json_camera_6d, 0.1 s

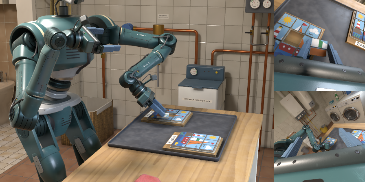R -102 -184 1505, 79 -6 61, 53 58 -62, 110. L 112 91 1841, 73 68 9, -13 26 -96, 49. Base. Camera 1426, 0 -97 -26
{"right": {"position": [-0.102, -0.184, 1.505], "rotation": [0.319, -0.813, -0.487, 0.527, 0.579, -0.622], "gripper": 0.110}, "left": {"position": [0.112, 0.091, 1.841], "rotation": [0.671, -0.687, -0.280, -0.129, 0.264, -0.956], "gripper": 0.049}, "base": [0.000, 0.000, 0.000]}

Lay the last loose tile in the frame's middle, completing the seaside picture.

{"right": {"position": [-0.102, -0.184, 1.504], "rotation": [0.318, -0.813, -0.487, 0.527, 0.579, -0.622], "gripper": 0.110}, "left": {"position": [0.121, 0.086, 1.859], "rotation": [0.662, -0.745, -0.080, 0.184, 0.265, -0.947], "gripper": 0.048}, "base": [0.000, 0.000, 0.000]}
